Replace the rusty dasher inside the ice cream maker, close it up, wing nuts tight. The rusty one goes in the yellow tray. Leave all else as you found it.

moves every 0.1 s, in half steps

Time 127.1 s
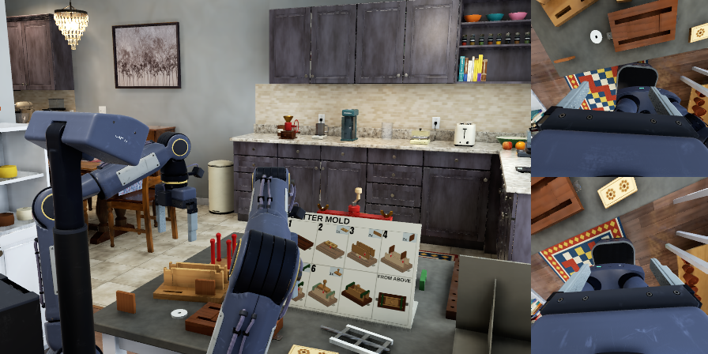C511 R501611502500600500577500436110e498569425 L441598557500600500576500436110e382570515

R499502499 L499502499
R500498497 L500498497
R500490497e500488500 L500490497e501488501
R500476497e500474500 L500476497e501474501
R499464499e500460500 L499464499e500460500
R499454499e500456503 L499454499e504456501
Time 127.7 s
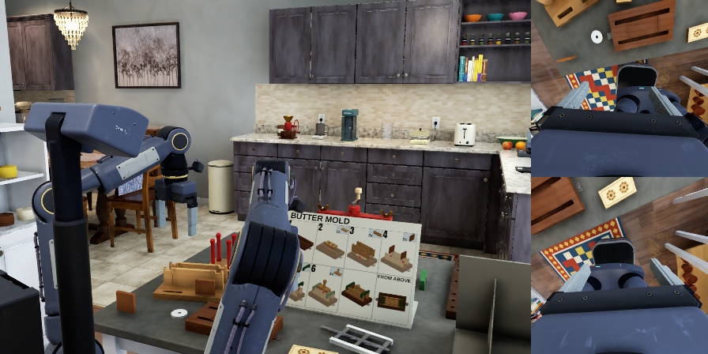C511 R502606502500600500577500436110e498564425 L441593557500600500576500436110e383566515

R499446499e499456504 L499446499e507456504
R500450497e500456503 L500448497e506456503
R500456497e500454500 L500454497e501454501
R500456497e500454500 L500456497e501454501
R499454499e500454503 L499456499e501454501
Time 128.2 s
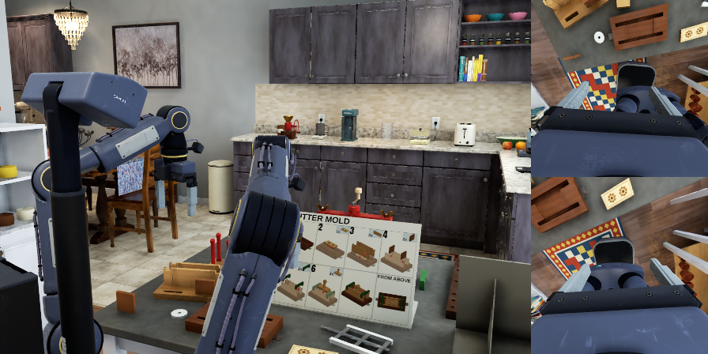C511 R502593501500600500577500436110e498553425 L442580557500600500576500436110e383554516

R499456499e500456503 L499456499e501456501
R499458499e500456503 L499456499e501456501
R500458497e499456501 L498458496e501456501
R500458497e499456501 L498460496e501456501
R499458499e500456500 L499460499e501456501
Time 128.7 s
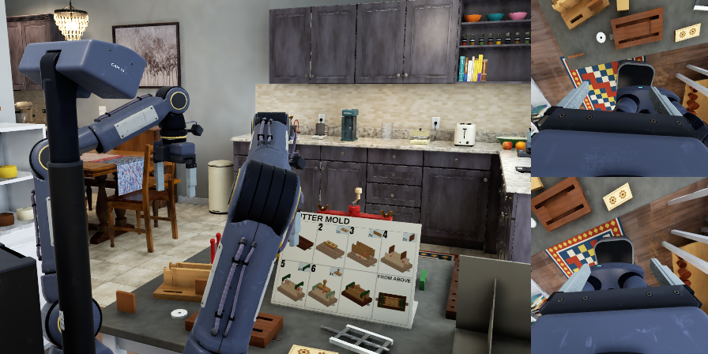C511 R502581502500600500577500436110e498541426 L441568557500600500576500436110e383543516

R499460499e501456501 L499458499e503456500
R499458499e501456501 L499458499e503454500
R500460497e500456500 L500458497e501456501
R500458497e500456500 L500460497e501456501
R499464499e499456499 L500464497e499456499
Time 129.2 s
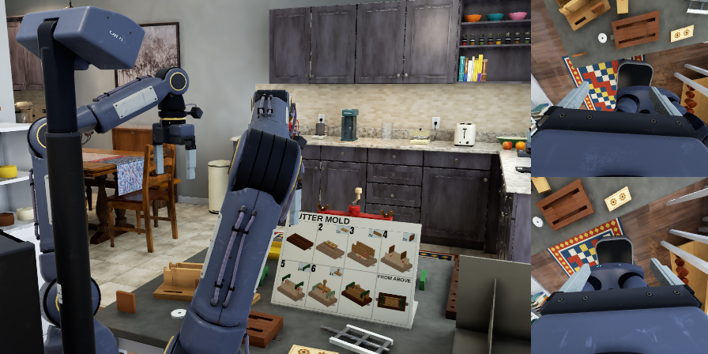C511 R502570502500600500577500436110e498530426 L441557557500600500576500436110e383531515

R499476499e500462497 L497476497e497462497
hold
R498498496 L499498499
hold
hold
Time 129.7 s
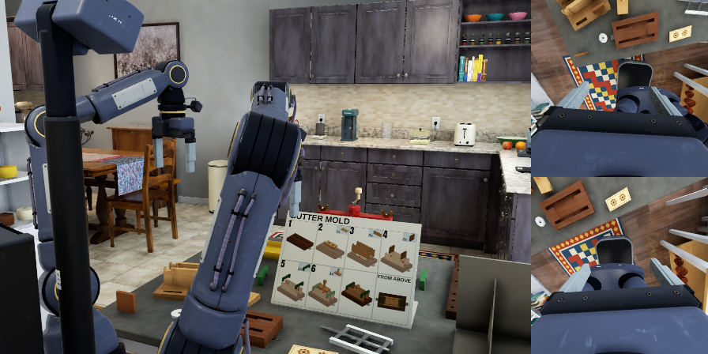C511 R501567502500600500577500436110e498525425 L441554557500600500576500436110e383526515

hold
R509518508501508499460 L499518501500534500500
R522536520503518497460 L499536507500568500500
R537560536504530496460 L501546511500584500500
R549576547505538494500 L501546511500586500500
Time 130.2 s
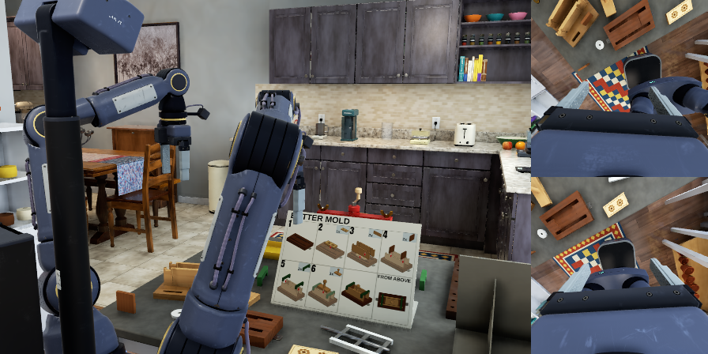C511 R506573506502600501569500427106e499526428 L442560559500600500547500412110e382526515

R555588552507544493460 L501548511501588499500
R558592555507546493460 L501548511501590499500
R558592555507546493460 L499546510500588500500
R561592555505546491467 L499546510501586501500
R561592555504546490500 L499544510500582500500
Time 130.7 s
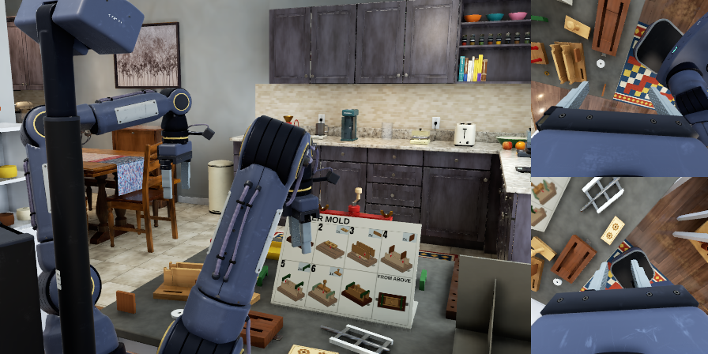C511 R521596520509600503535500406034e502528442 L442572562500600500472500404110e381527515

R559590554504546490500 L499538510501572499500
R558592555504546490500 L500524506501546499500
R558590552504546490500
R558590552501546490500 L500500497500502500500
R559590551501546490500
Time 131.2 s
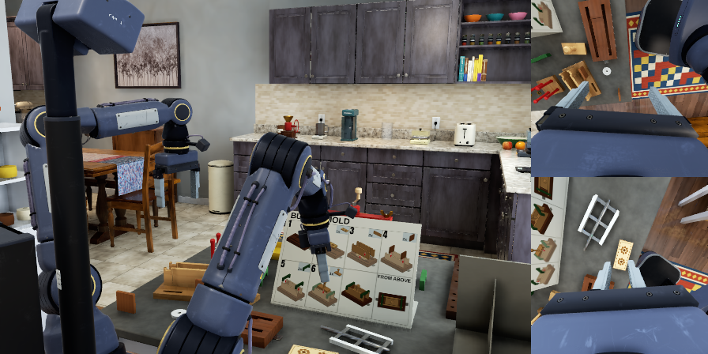C511 R534617532517599500499500400030e505537463 L442577564500600500441500419110e380527515

R558590552501546490500
R559590554499546489500
R558590552498546490500
R556592551498546490500
R549580544498540493500
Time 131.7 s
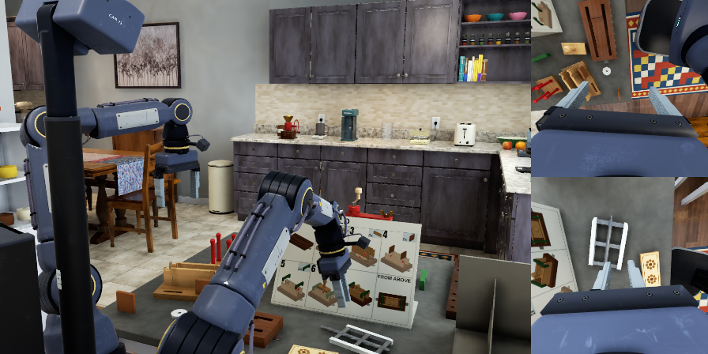C511 R551642547523597488456500410030e508559486 L442577564500600500441500419110e380527515

R542566537498532493500
R528546525498522496500
R513526512500512497500
R507512504501506499500
R503504500501502499500
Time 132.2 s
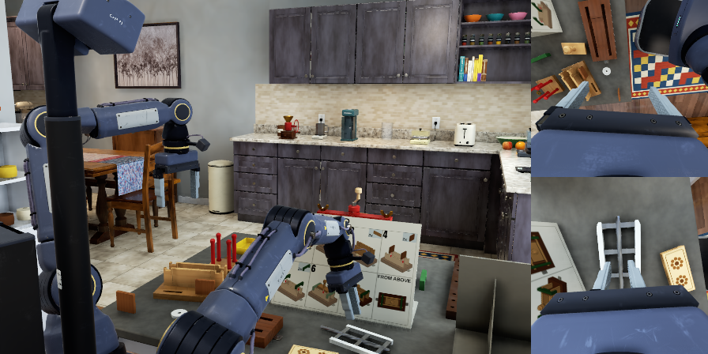C511 R557652553524596482440500420030e511576495 L442577564500600500441500419110e380527515

hold
hold
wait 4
L498502496
hold
L498502496
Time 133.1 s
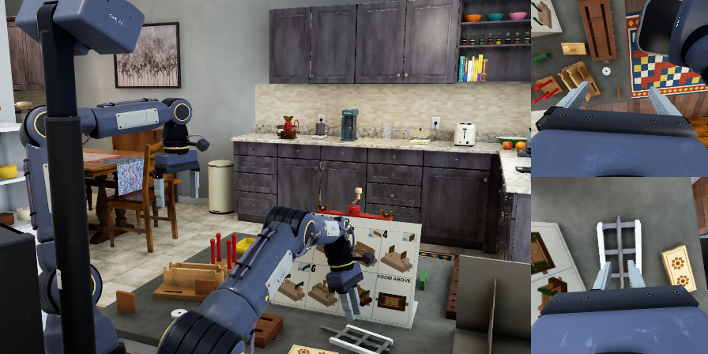C511 R557652554524596483440500420030e511576495 L442577563500600500441500419110e380527515

hold
hold
R498524496500502500500
R498548496500504500500
R498560496500506500500
R499552499
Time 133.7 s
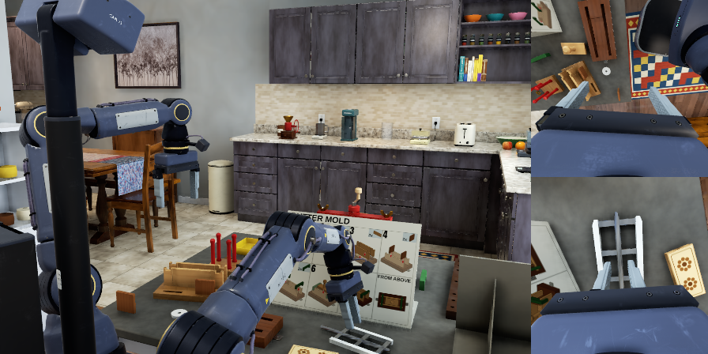C511 R557660553523596482438500421030e511580497 L442577563500600500441500419110e380527515

R499544499
R499538499
R500524497
hold
hold
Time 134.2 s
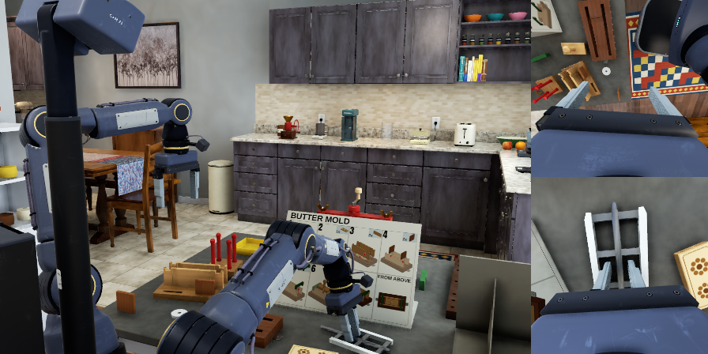C511 R557668553523596482438500422030e511585498 L442577563500600500441500419110e380527515

hold
R499504499
R499508499
R500512497
R500500497
hold
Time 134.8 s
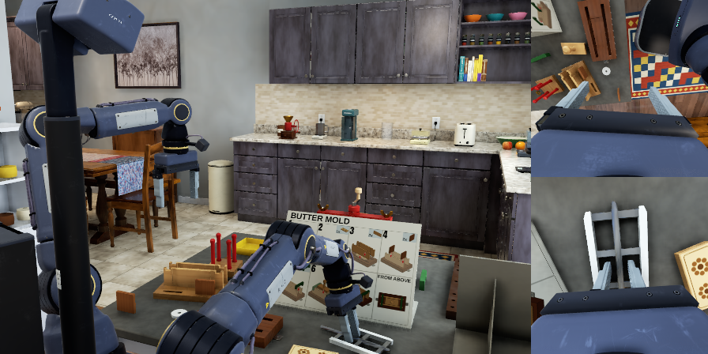C511 R557668553523596482438500422030e511585498 L442577563500600500441500419110e380527515

hold
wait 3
R500502497500500500470
hold
hold
hold
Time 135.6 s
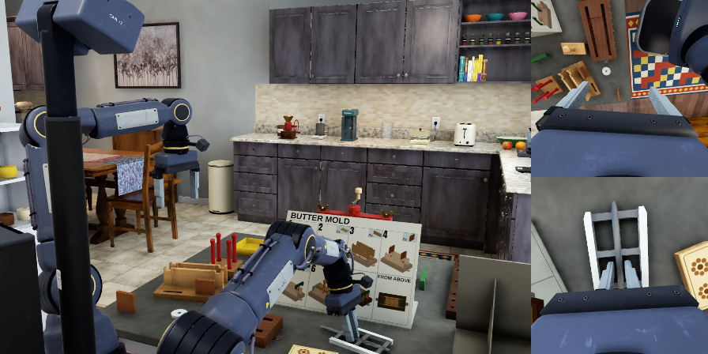C511 R557668553523596482438500422012e511585498 L442577563500600500441500419110e380527515

hold
hold
hold
R500482497
R500452497
R496420483500494500500
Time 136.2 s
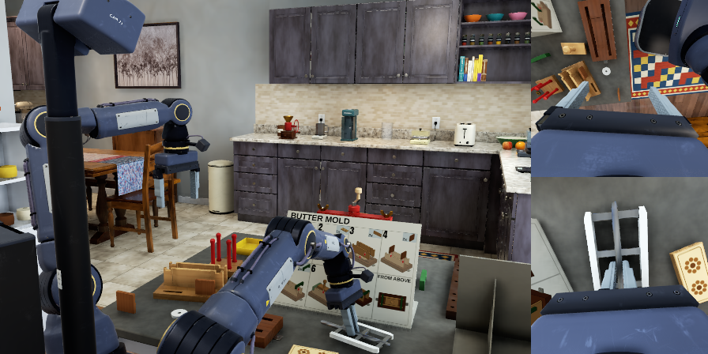C511 R557664553523596482438500422011e511582497 L442577564500600500441500419110e380527515

R489402458500486500500
R485398436500468500500
R485400424500446500500
R483406420500436500500
R482410419499438499500
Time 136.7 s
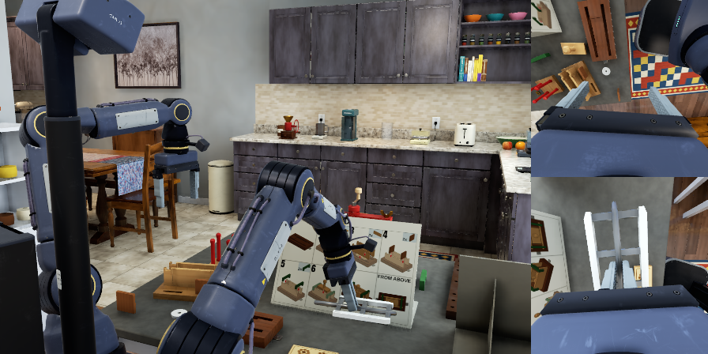C511 R553637537529596493473501404011e508551479 L442577563500600500441500419110e380527515

R481412416497446500500
R480412417499450501500
R482414419499452501500
R481410416500450500500
R480410415500452500500
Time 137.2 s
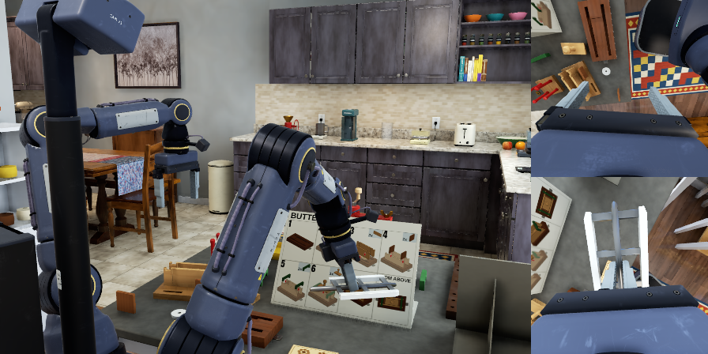C511 R548615516529595506518501402011e505531449 L442577563500600500441500419110e380527515

R480410415499452499500
R480416420497454500500
R482424424497458500500
R486442441499468501500
R491460462500480500500
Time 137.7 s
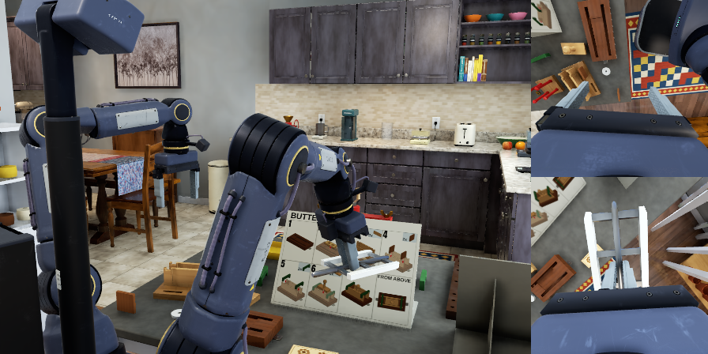C511 R544596498525595515551500414011e499526420 L442577563500600500441500419110e380527515

R495480482500490500500
hold
hold
R499500499500500500500
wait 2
B499501499
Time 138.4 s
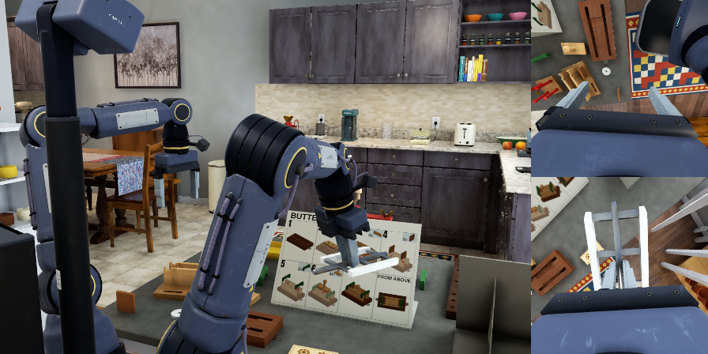C511 R544594497525595516554500416011e499526417 L442577563500600500441500419110e380527515

B498505498
B495511495
B492517493
B489523490
B488528488
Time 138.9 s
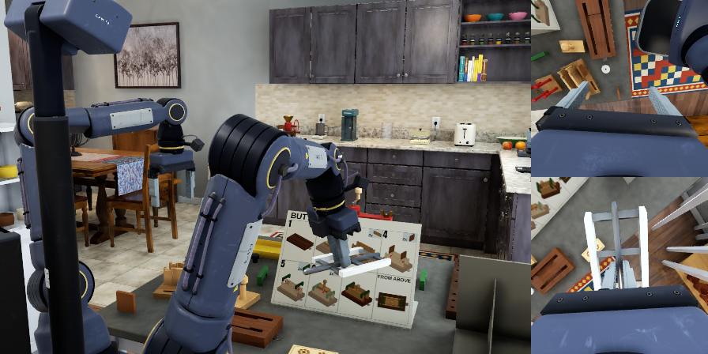C511 R538594496525595516552500415011e491526417 L438577565500600500440500420110e375527518

B485534485
B483539483
B481544480
B479549478
B476553476
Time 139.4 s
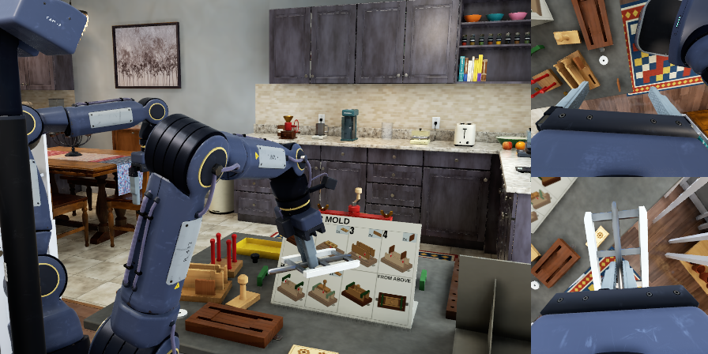C511 R520594496526596514547500412011e468526419 L424577570500600500435500424110e358527528

B475556476
B474560474
B473563472
B471567470
B471568470
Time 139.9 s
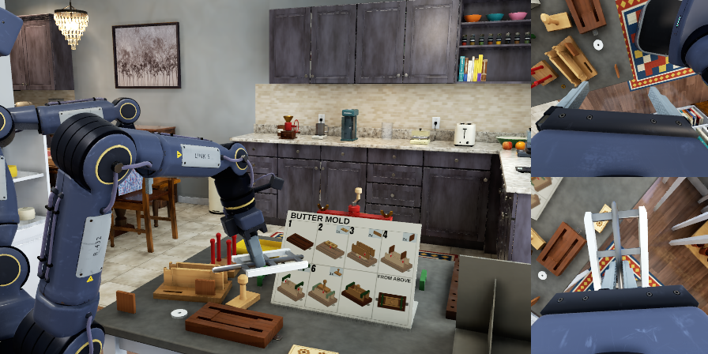C511 R492594497527596511538500408011e433526426 L404577580500600500428500431110e334527544

B470569470
B470570469
B469571468
B469574467
B469572469
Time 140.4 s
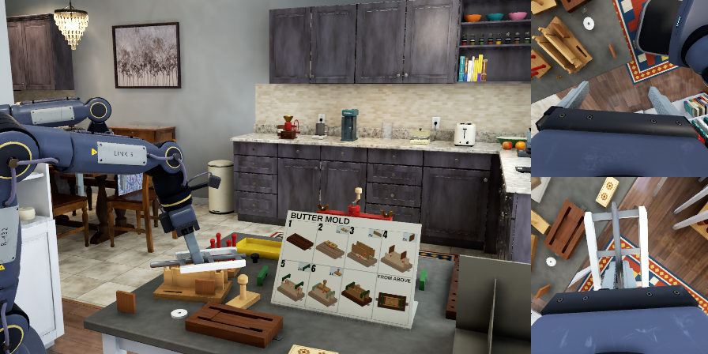C511 R459594502529595508528500404011e393526438 L381577594500600500421500439110e308527566

B470571469
B469571469
B470570469
B471567471
B472566471
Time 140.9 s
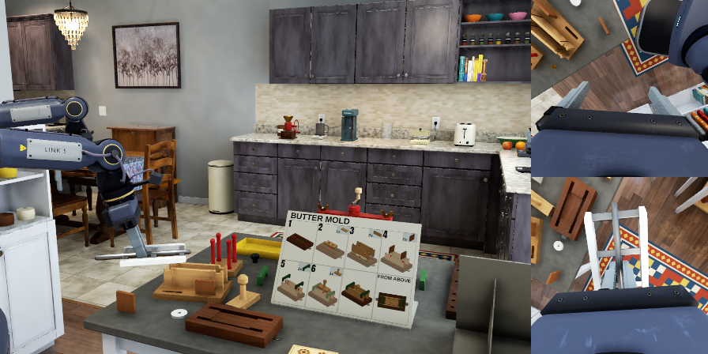C511 R428594510529595505517500401011e356526454 L360577611500600500414500448110e285527591

B473561473
B474559473
B476555475
B478551478
B479547480
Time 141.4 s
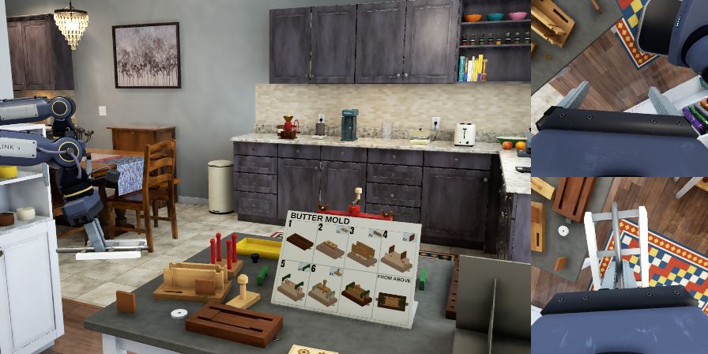C511 R404594519530595502508500400011e326526470 L345577626500600500410500456110e268527612

B481542481
B484537483
B486532486
B488526489
B491520491
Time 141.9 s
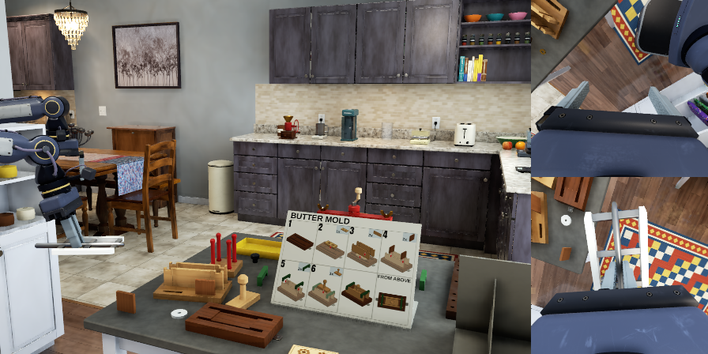C511 R390594526530595501503500400011e309526481 L337577635500600500408500461110e259527627

B494514493
B496509496
hold
hold
hold
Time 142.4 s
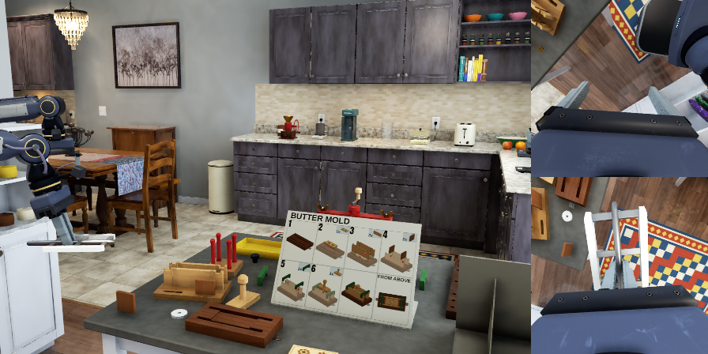C511 R384594528530595500501500400011e305526484 L333577639501600500407500462110e257527630

hold
hold
hold
hold
hold
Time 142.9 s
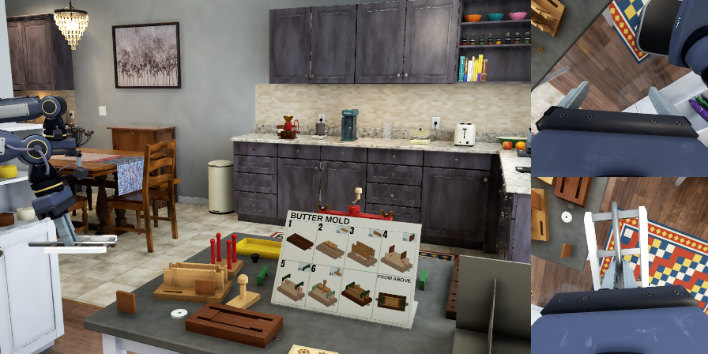C511 R385594528530595500501500400011e305526484 L334577638500600500407500462110e257527630

hold
B500501500
B502503499
B503507498
B505511497
B506514497
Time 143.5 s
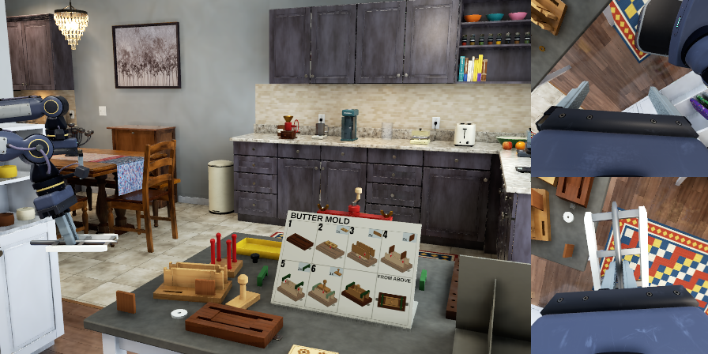C511 R385594530530595500501500400011e305526486 L334577641500600500407500463110e258527633

B508517496
B509520495
B511524494
B512527494
B514531493
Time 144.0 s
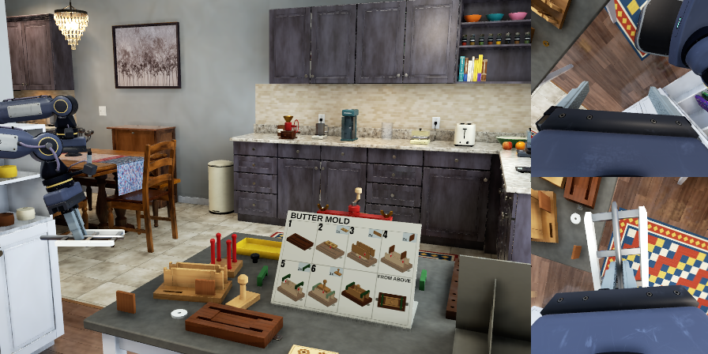C511 R387594541530595500499500400011e306526498 L338577653500600500406500465110e263527645

B515534492
B516537491
B518540490
B519542490
B521545489
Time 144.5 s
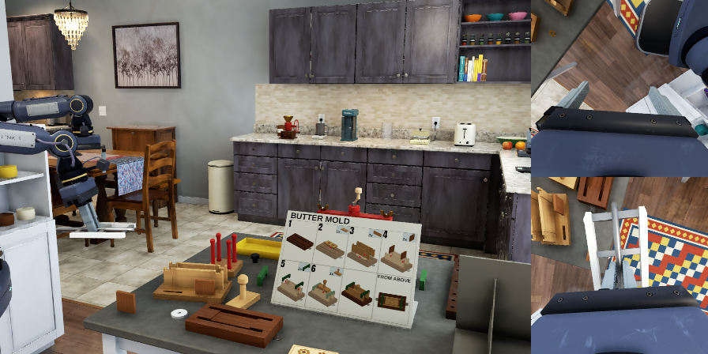C511 R389594558530595499495500400011e307526517 L345577671500600500405500468110e268527665

B522548488
B524551487
B525553487
B526555487
B527558486
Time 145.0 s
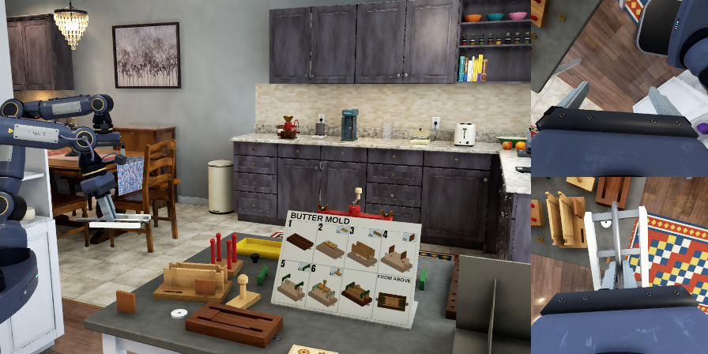C511 R394594581530595497491500400011e308526542 L354577696500600500404500472110e276527693

B528559486
B529561485
B530563485
B532566484
B533567483
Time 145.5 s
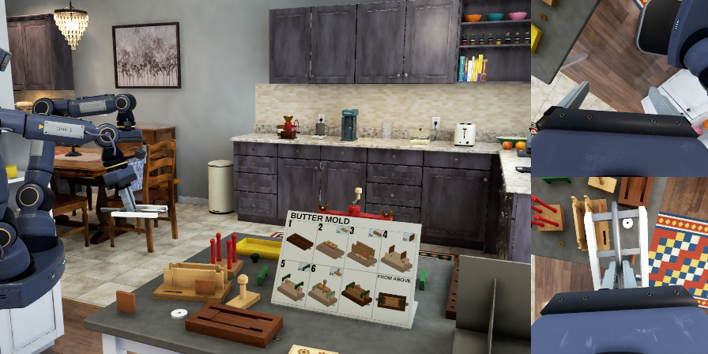C511 R401594610530595495485500401011e313526574 L368577726500600500403500477110e289527726

B532567483
B533570483
B534570483
B534571483
B534573482
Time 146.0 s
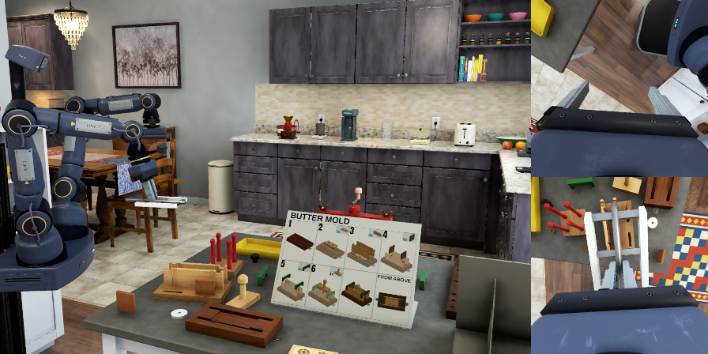C511 R410594640529595494479500402011e319526609 L385577758500600500401500483110e304527763

B534573482
B534573482
B535573482
B536573482
B536574482
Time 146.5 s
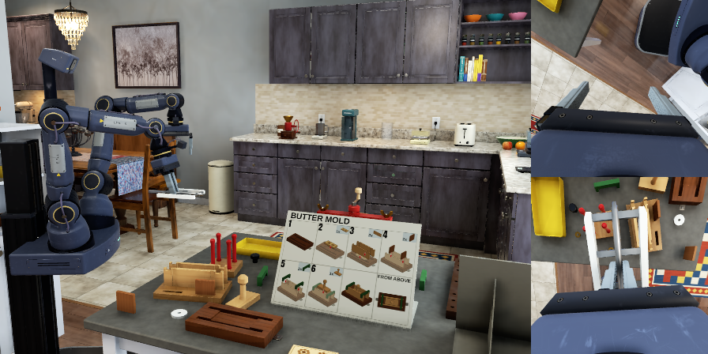C511 R422595671529595492473500404011e331526647 L404577790500600500401500490110e325527800

B535574482
B535573482
B535573482
B534572482
B534572483
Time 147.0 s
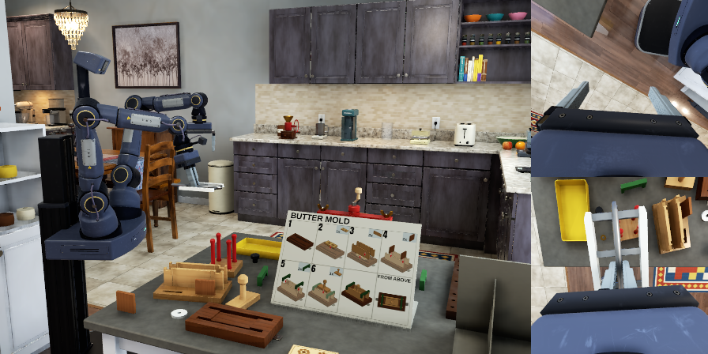C511 R436595701528595490467500406011e343526683 L425577822500600500400500496110e347527837

B534570483
B533569483
B533568483
B531567484
B531566484
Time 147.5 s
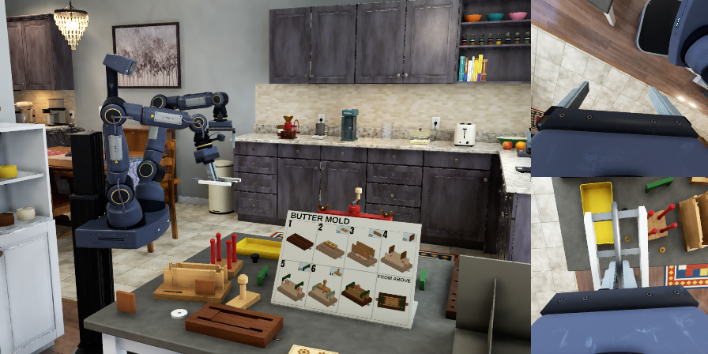C511 R450595728527595488461500408011e357526716 L447577849500600500400500502110e370527870

B530564484
B530563484
B529560485
B528558486
B527556487
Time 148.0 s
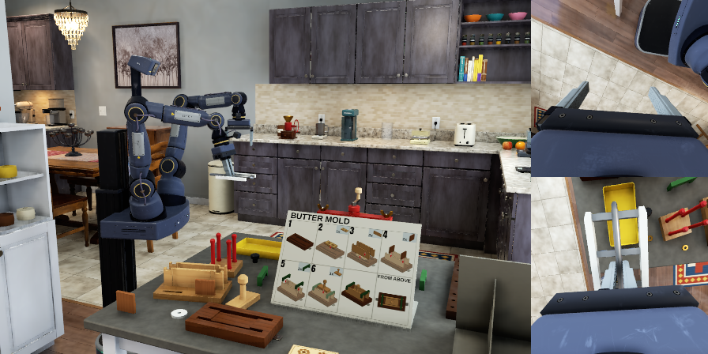C511 R465595752527595487457500410011e371526745 L468577873500600500400500508110e393527898

B525554487
B524551487
B523548488
B522546489
B520543490
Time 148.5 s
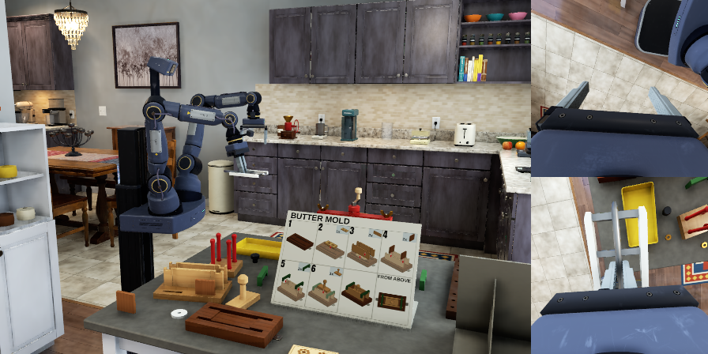C511 R477595770526595486453500412011e384526768 L486577891500600500401500512110e412527920

B519541490
B518538491
B516535491
B514532492
B513528493
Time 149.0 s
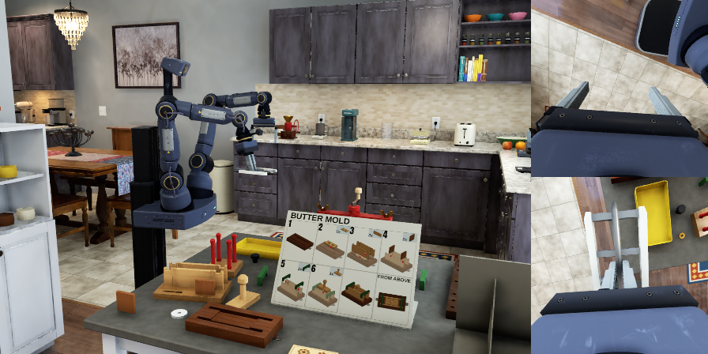C511 R486595783526595485450500413011e393526785 L499577904500600500401500515110e426527935

B512525494
B510522495
B509519495
B508516496
B506512497
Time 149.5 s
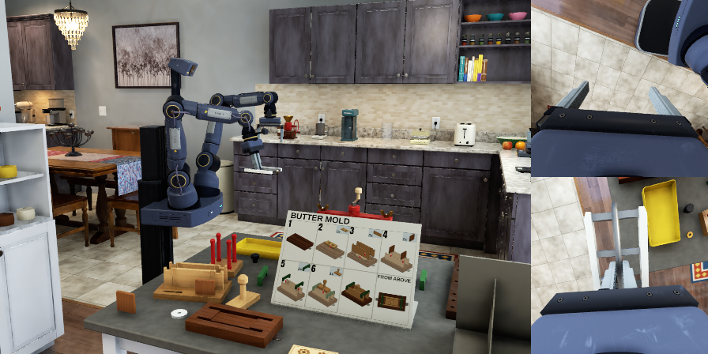C511 R492595790525595485449500414011e399526794 L506577910500600500401500516110e435527944

B504509498
hold
hold
hold
hold
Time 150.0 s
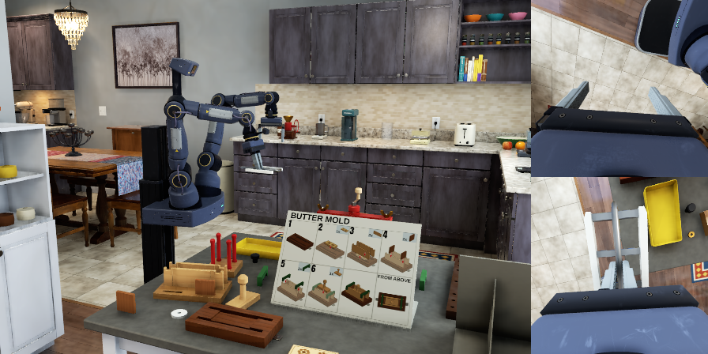C511 R493595791525595485448500414011e401526796 L507577912500600500401500517110e437527946

hold
hold
B501501498
B504504494
B509508489
B513511483
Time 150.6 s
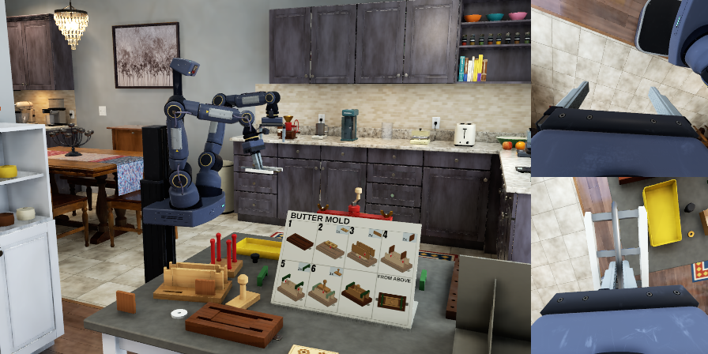C511 R493595791525595484447500415011e402526797 L509577911500600500402500518110e440527946

B517514477
B521518471
B526522466
B530525461
B534528456
